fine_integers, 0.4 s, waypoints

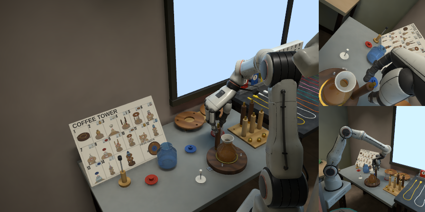R 449 -278 158, -1 1 -100, 50 87 0, 6, tips 5 47 177, 38 85 179, 9 63 98, -14 58 88, -31 57 79. Base. Camera -84 663 935, 59 -62 -52, -75 -66 -7
44870,-27762,15842,-8086,-30199,-120,582,466,4687,17693,3832,8482,17884,949,6318,9810,-1414,5829,8828,-3113,5722,7924,0,0,0

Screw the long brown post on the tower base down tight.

44894,-27758,15843,-8090,-30199,-121,0,1821,6193,17588,3165,6893,17501,950,6308,9722,-1420,5830,8853,-3072,5725,7921,-7,1,1
